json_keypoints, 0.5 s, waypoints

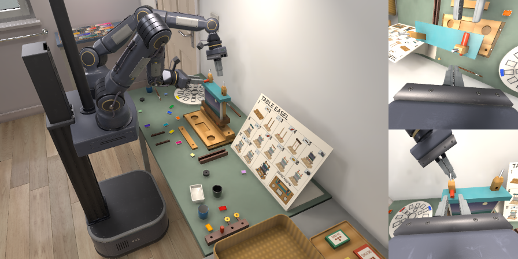R 481 -145 252, 94 2 -33, 2 -100 0, 25. L 597 -142 256, -2 -43 -90, -14 90 -42, 2. Base. Camera -22 -1257 911, 31 73 -62, 91 -41 -4
{"right": {"points": [368.3, -147.4, 292.2, 480.9, -122.5, 252.2, 481.9, -167.4, 252.4]}, "left": {"points": [599.2, -90.4, 364.7, 595.5, -132.0, 251.7, 598.6, -151.4, 260.8]}, "base": [0.0, 0.0, 0.000]}

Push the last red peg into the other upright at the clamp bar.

{"right": {"points": [358.1, -267.5, 287.3, 440.5, -225.8, 207.5, 451.5, -269.3, 208.7]}, "left": {"points": [609.3, -97.6, 361.1, 589.3, -145.9, 252.4, 605.3, -164.4, 260.7]}}
